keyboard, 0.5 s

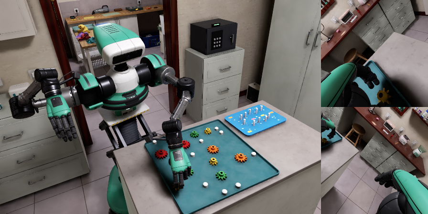R -393 517 722, -1 100 0, 50 0 -87, 96, tips 15 -12 123, 21 106 124, 4 106 125, -13 107 122, -28 104 102. L 11 747 641, 1 100 0, -19 0 98, 36, tips 15 -22 124, 24 -72 125, 7 -72 125, -10 -40 66, -21 -39 60. Base. Camera 1665, -4 52 85, 100 7 0

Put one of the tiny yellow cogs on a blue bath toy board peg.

L> f13 s1 x11 thumb 0 -6 0 index 0 6 0 middle 0 5 0
